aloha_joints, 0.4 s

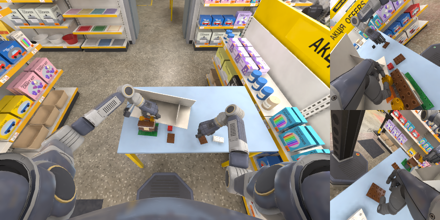R joints 46 20 -34 73 45 -106 -114, 385 -239 804, 1 0 -100, -25 97 0, 25, tips 17 19 107, 16 75 108, 6 43 74, -10 41 66, -22 39 60. L joints 37 50 -79 73 84 -72 -71, 469 78 880, 0 -1 -100, 12 99 -1, 8, tips 18 -31 107, 18 -62 108, 6 -45 64, -10 -43 57, -22 -41 51. Torso joints 663. Base. Head 0 56. Camera 105 0 1512, 56 0 -83, 0 -100 0
[0.652, 0.879, -1.380, 1.269, 1.470, -1.262, -1.242, 0.08, 0.018, -0.031, 0.107, 0.018, -0.062, 0.108, 0.006, -0.045, 0.064, -0.010, -0.043, 0.057, -0.022, -0.041, 0.051, 0.805, 0.343, -0.600, 1.274, 0.781, -1.842, -1.985, 0.26, 0.017, 0.019, 0.107, 0.016, 0.075, 0.108, 0.006, 0.043, 0.074, -0.010, 0.041, 0.066, -0.022, 0.039, 0.060, 0.663, 0.000, 0.000, 0.000, 0.001, 0.977]

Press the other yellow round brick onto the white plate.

[0.657, 0.868, -1.385, 1.264, 1.463, -1.257, -1.254, 0.00, 0.018, -0.035, 0.105, 0.019, -0.056, 0.106, 0.006, -0.045, 0.064, -0.010, -0.043, 0.057, -0.022, -0.041, 0.051, 0.805, 0.343, -0.600, 1.273, 0.781, -1.842, -1.985, 0.25, 0.016, 0.019, 0.107, 0.016, 0.075, 0.108, 0.006, 0.043, 0.074, -0.010, 0.041, 0.066, -0.021, 0.039, 0.060, 0.663, 0.000, 0.000, 0.000, 0.001, 0.976]
